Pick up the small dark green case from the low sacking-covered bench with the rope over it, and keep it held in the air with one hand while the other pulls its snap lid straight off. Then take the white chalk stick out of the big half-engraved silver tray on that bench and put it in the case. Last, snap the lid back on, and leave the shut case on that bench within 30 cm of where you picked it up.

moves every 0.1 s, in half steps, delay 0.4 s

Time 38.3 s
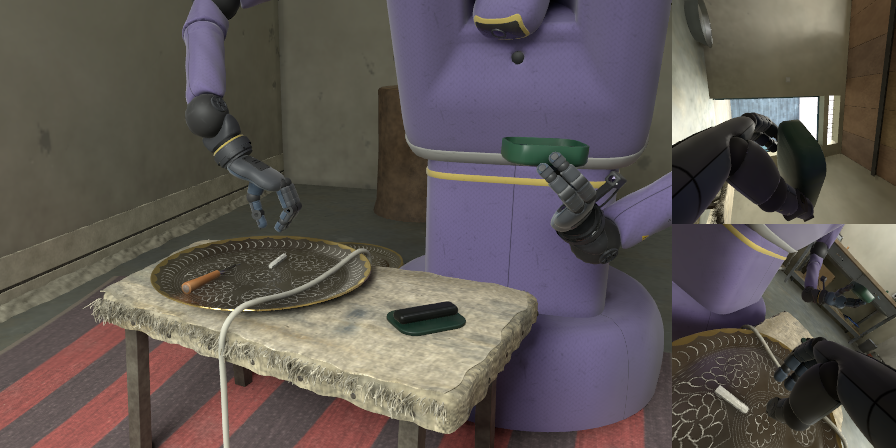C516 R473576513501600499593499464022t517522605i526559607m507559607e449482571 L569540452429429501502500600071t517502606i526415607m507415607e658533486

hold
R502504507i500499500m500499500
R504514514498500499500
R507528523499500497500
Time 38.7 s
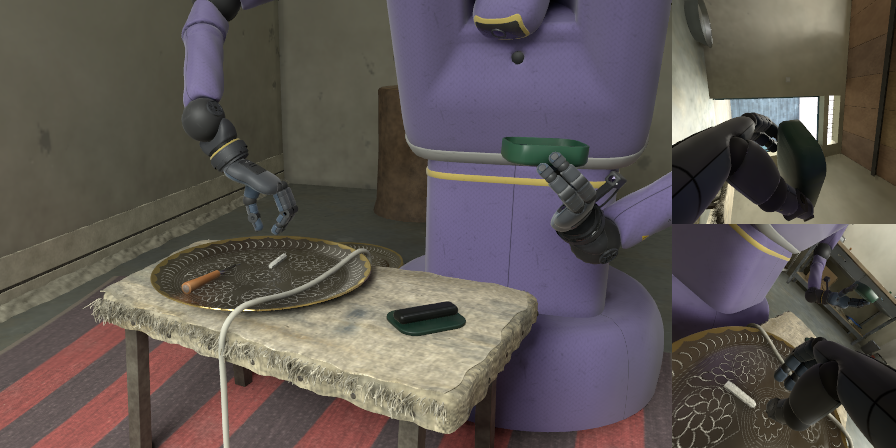C516 R473577513500600500593500465022t517522605i526559607m507559607e449482570 L569540452429429501502500600071t517502606i526415607m507415607e658533486

R509540530499500497500
R507544523499500497500
R506542515
R503532505
R501522503
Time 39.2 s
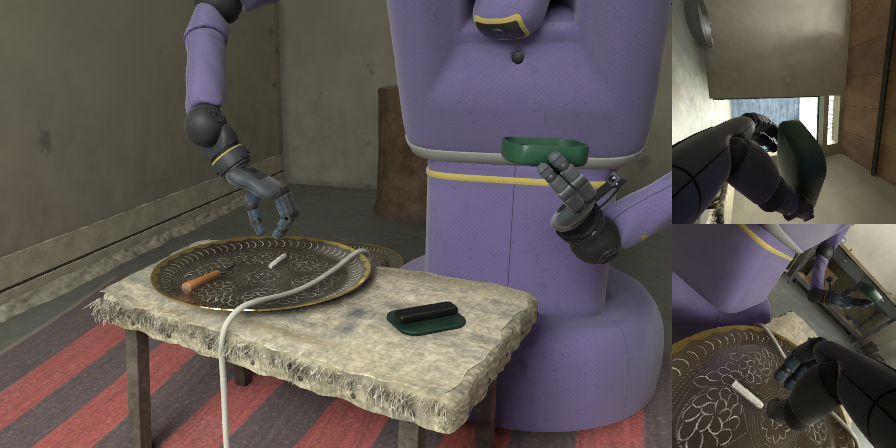C516 R474583518502600500594498465021t517522605i526558607m507558607e450486572 L569540452429429501502500600071t517502606i526415607m507415607e658533486

R500510500
hold
hold
Rt500504500i500496500m500496500
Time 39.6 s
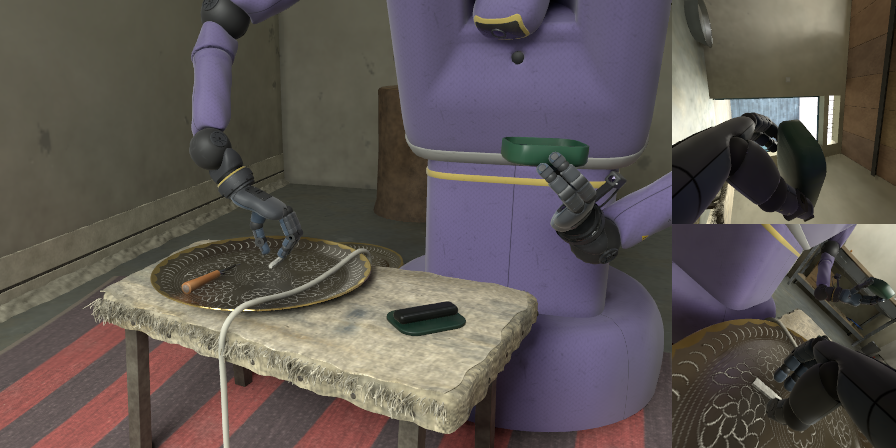C516 R474591520503600499594497465021t517522605i526558607m507558607e453492571 L569540452429429501502500600071t517502606i526415607m507415607e658533486

hold
Rt500501500i500499500m500499500
Rt500504499i500497499m500498499
Rt499500500i500499500m500499500
R502502501t500503500i500496499m500498500
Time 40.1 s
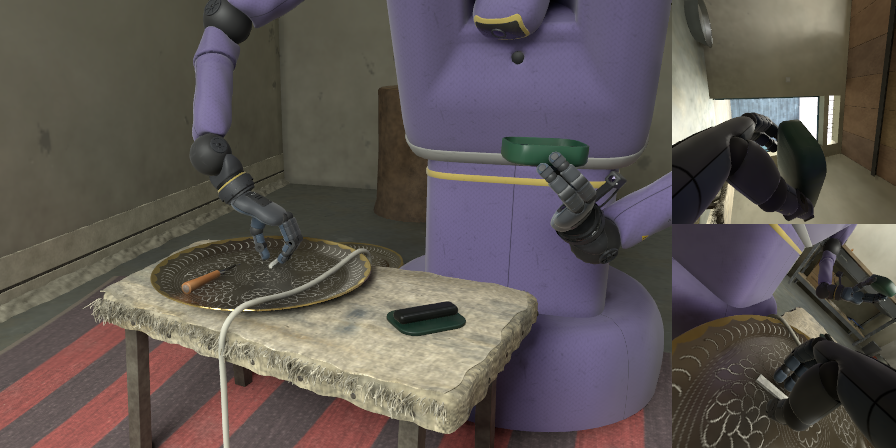C516 R474592520502600500594498465016t517524605i526555607m507555607e453493571 L569540452429429501502500600071t517502606i526415607m507415607e658533486

R502506501t500502500m500499500
R502508501t500498500i500501500m500501500
R500508500t500499501
R499504502
R502500501i500501500m500501500
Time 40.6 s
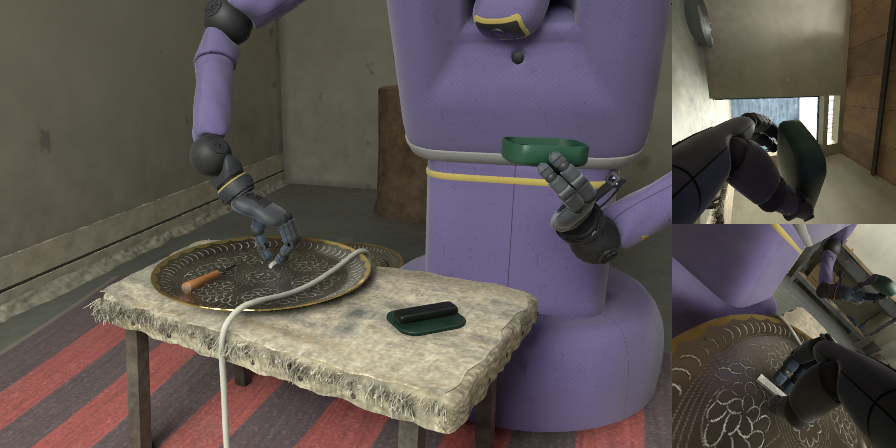C516 R474593520502600500594498465010t517527605i526553606m507553606e454493571 L569540452429429501502500600071t517502606i526415607m507415607e658533486

hold
Lt503448491i500544491m500526499
hold
Rt499500499
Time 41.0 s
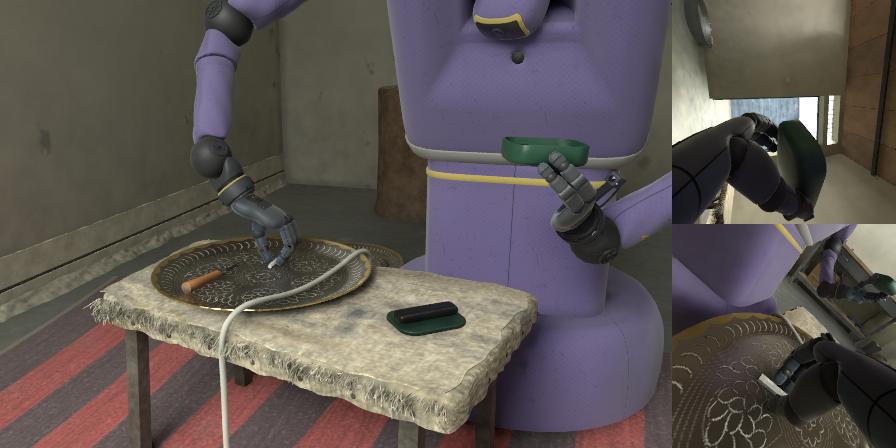C516 R474593520502600500594498465014t517525606i526555606m507555606e454494571 L569540452429429501502500600071t517502606i526415607m507415607e658533486

hold
R502502501
R502506501498500499500t499504500i500496500m500496500
Rt500504500
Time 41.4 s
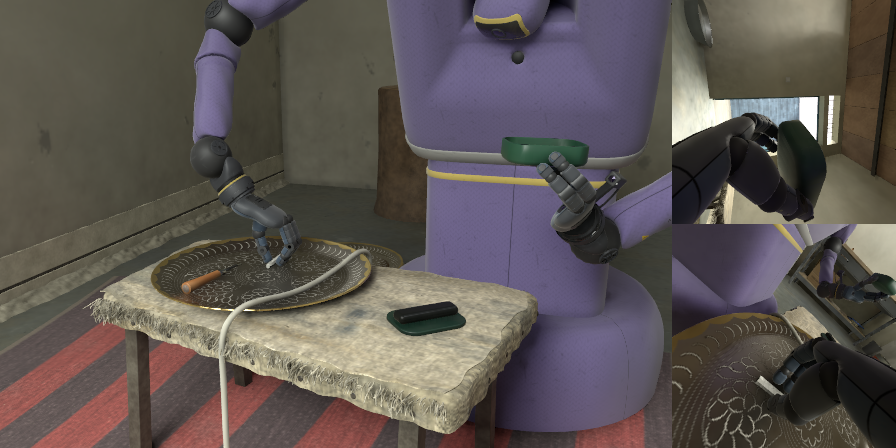C516 R474593520502600500594498465014t517525605i526555606m507555606e454494571 L569540452429429501502500600071t516502606i526415607m507415607e658533486

Ri500496500m500496500
R504506501t500504500i500496500m500496500
Rt500504500i500496500m500496500
Rt500501500i500495500m500495500
Rt500502499i500500499m500501500
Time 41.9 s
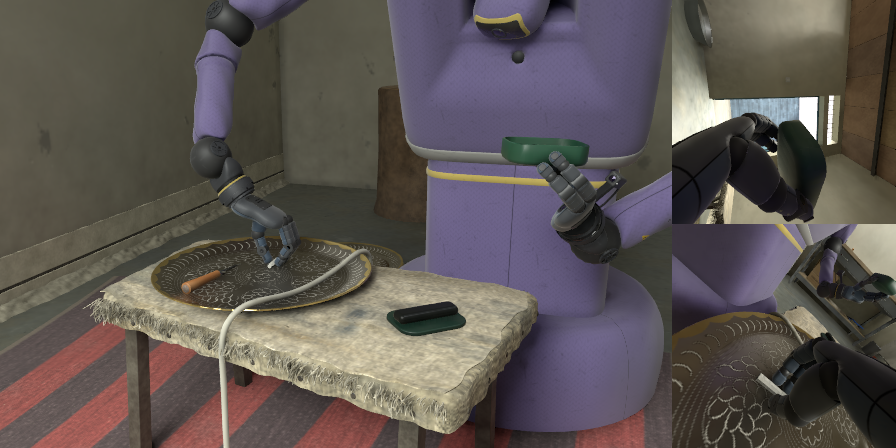C516 R474593519502600499594498465008t517527605i526551606m507551606e454494571 L569540452429429501502500600071t516502606i526415607m507415607e658533486

hold
Ri500501499
hold
Ri500499500
